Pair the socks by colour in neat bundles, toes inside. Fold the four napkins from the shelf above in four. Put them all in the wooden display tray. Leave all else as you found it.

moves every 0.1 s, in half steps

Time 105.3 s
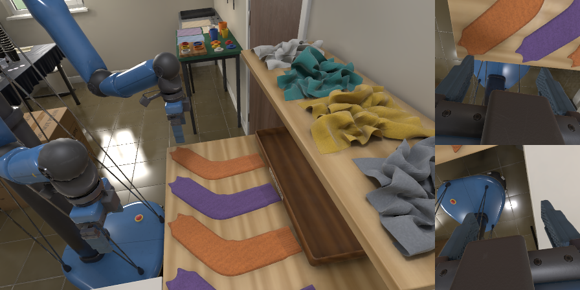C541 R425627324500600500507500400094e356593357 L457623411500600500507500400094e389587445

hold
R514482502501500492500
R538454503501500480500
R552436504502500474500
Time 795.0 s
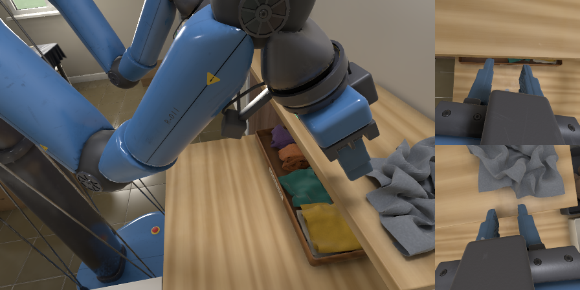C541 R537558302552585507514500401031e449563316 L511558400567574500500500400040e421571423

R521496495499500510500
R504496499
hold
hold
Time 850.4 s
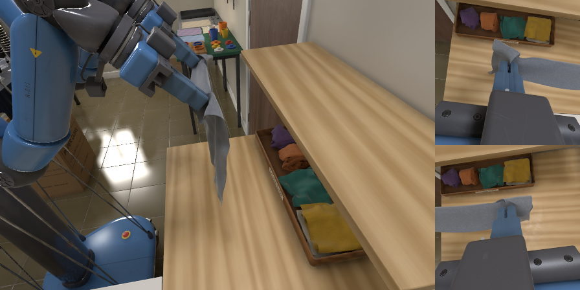C541 R487552337565574514521500402002e399571328 L481552382564576505507500400002e392562408

hold
hold
hold
hold
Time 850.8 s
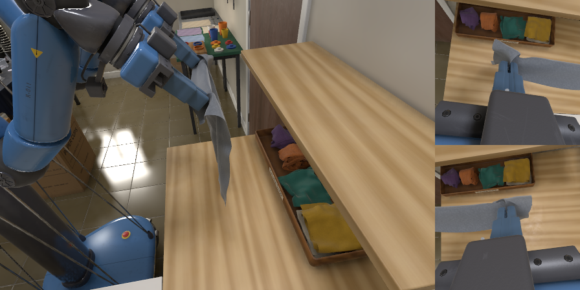C541 R488552337565575514521500402002e399571328 L481552382564576505507500400002e392562408

hold
hold
hold
hold
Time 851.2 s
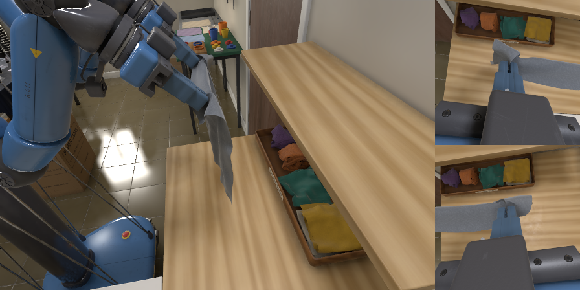C541 R487552337565575514521500402002e399571328 L481552382564576505507500400002e392562408

hold
hold
hold
hold
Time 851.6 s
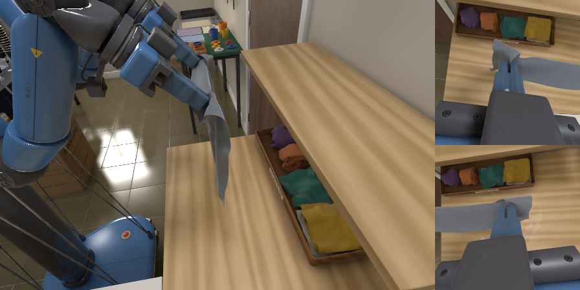C541 R488552337565575514521500402002e399571328 L481552382564576505507500400002e392562408

hold
hold
hold
hold
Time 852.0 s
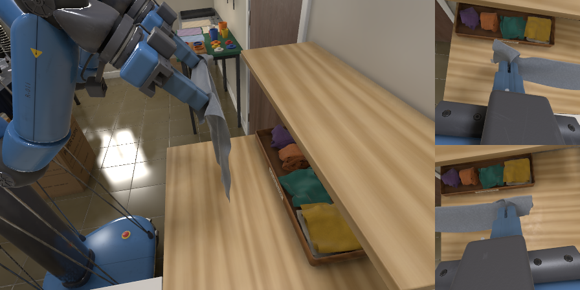C541 R488552337565575514521500402002e399571328 L481552382564576505507500400002e392562408

R493518503499504504500 L493518505499496506500
R489538506499508510500 L489538508498492512500
R487544506498510512500 L488544510498492514500
R487544508498510512500 L488542510498492514500
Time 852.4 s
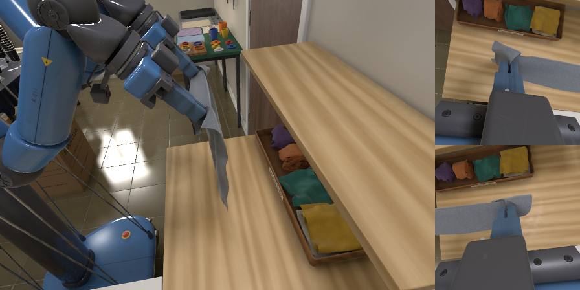C541 R485560338561579509515500401002e396572329 L479560384557582507512500401002e391563409

R489544506498510512500 L488544510498490514500
R489544506499510510500 L488544510498490514500
R487544506499510510500 L488544510498492514500
R487542504498512512500 L486542510498492512500
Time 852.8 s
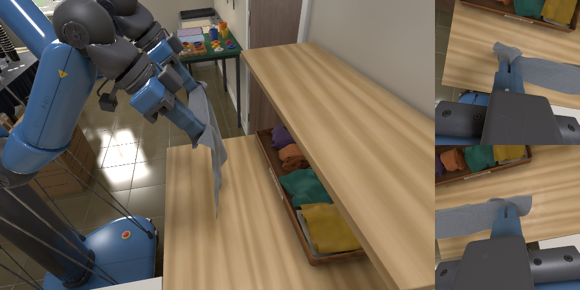C541 R483569339555583505508500400002e392574330 L477569385549587509518500402002e390564410

R487540504498512512500 L486542512498490512500
R485540504499510510500 L488540512496490514500
R485540504499510508500 L488540512496490514500
R488540502499512508500 L486540512498490512500
